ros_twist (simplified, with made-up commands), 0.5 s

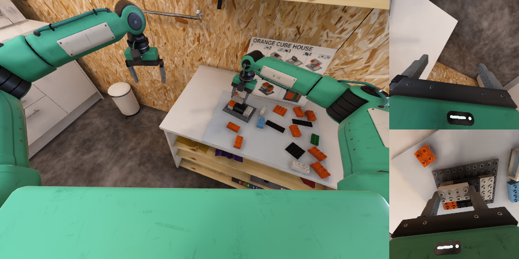R 695 -242 69, 0 -1 -100, -57 -82 1, 62. L 620 199 235, 0 0 -100, 0 100 0, 110. Base. Camera 128 1 574, 57 1 -82, 1 -100 0

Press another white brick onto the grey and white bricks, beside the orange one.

right_twist: {linear: {x: -0.007, y: 0.004, z: -0.023}, angular: {x: 0.00, y: 0.00, z: 0.00}}
right_gripper: {position: 0.052}
left_twist: {linear: {x: 0.000, y: 0.000, z: 0.000}, angular: {x: 0.00, y: 0.00, z: 0.00}}
left_gripper: {position: 0.110}
cmd_vel: {linear: {x: 0.000, y: 0.000}, angular: {z: 0.000}}
